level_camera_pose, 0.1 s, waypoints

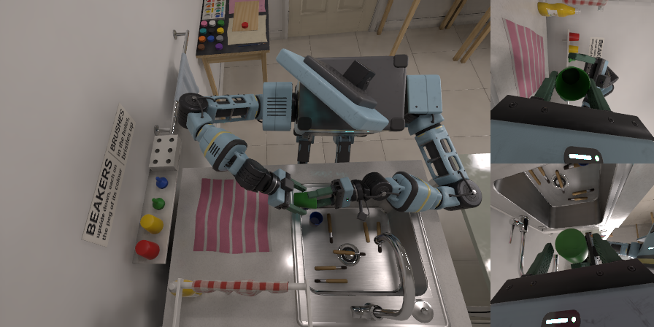R 89 863 291, 74 64 -19, 11 17 98, 75. L 118 859 290, -98 4 -17, -7 -98 17, 55. Base. Camera 1975, -10 89 45, 99 11 0
R522716323574564481511517598075 L530715322402504483493402517055 B500500500

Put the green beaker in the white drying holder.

R522716323574564481511517598072 L530715323401504484493402518052
